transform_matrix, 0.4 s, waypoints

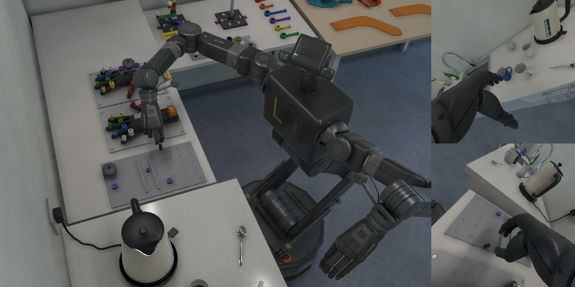R 469 -270 950, 2 3 -100, 34 94 3, 32, tips 15 23 125, 23 70 126, 6 70 126, -10 41 65, -22 40 58. L 352 503 1199, 0 0 -100, -100 0 0, 96, tips 15 12 123, 21 -106 124, 4 -106 125, -13 -107 122, -28 -104 102. Base. Camera 914 705 2250, -37 -50 -78, -83 55 4
right matrix: -0.940 0.342 0.019 0.469 0.342 0.939 0.027 -0.270 -0.009 0.032 -0.999 0.950; gripper: 0.032; thumb: 0.015 0.023 0.125; index: 0.023 0.070 0.126; middle: 0.006 0.070 0.126; ring: -0.010 0.041 0.065; little: -0.022 0.040 0.058
left matrix: 0.000 -1.000 -0.001 0.352 -1.000 0.000 -0.001 0.503 0.001 0.001 -1.000 1.199; gripper: 0.096; thumb: 0.015 0.012 0.123; index: 0.021 -0.106 0.124; middle: 0.004 -0.106 0.125; ring: -0.013 -0.107 0.122; little: -0.028 -0.104 0.102
base: 0.000 0.000 0.000

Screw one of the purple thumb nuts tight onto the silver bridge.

right matrix: -0.910 0.415 0.015 0.500 0.416 0.909 0.020 -0.154 -0.005 0.024 -1.000 0.933; thumb: 0.014 0.023 0.125; ring: -0.010 0.041 0.066; little: -0.021 0.039 0.059
left matrix: 0.000 -1.000 0.000 0.352 -1.000 0.000 -0.002 0.504 0.002 0.000 -1.000 1.199
